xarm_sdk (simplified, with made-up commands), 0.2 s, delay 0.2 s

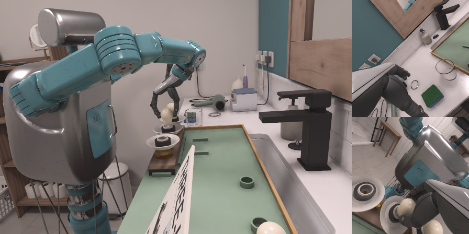R 424 -62 156, 0 0 -100, -99 12 0, 39, tips 15 19 124, 24 73 126, 6 74 126. L 428 333 227, 0 0 -100, -100 0 0, 96, tips 15 12 123, 21 -106 124, 4 -106 125. Base. Camera 567 -836 368, -14 95 -28, 99 11 -9
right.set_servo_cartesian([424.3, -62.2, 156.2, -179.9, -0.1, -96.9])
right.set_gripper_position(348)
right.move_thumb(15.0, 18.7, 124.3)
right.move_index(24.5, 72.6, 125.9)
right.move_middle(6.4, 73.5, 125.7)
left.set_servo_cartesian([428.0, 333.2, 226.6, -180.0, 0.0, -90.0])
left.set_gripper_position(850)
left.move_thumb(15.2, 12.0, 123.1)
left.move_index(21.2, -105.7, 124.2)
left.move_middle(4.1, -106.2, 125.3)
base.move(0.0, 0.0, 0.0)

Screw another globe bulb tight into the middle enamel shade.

right.set_servo_cartesian([425.3, -62.7, 156.6, -180.0, 0.1, -147.6])
right.set_gripper_position(195)
right.move_thumb(16.0, 35.7, 121.3)
right.move_index(22.5, 62.6, 123.9)
right.move_middle(6.4, 64.5, 122.7)
left.set_servo_cartesian([428.0, 333.2, 226.0, -180.0, 0.0, -90.0])
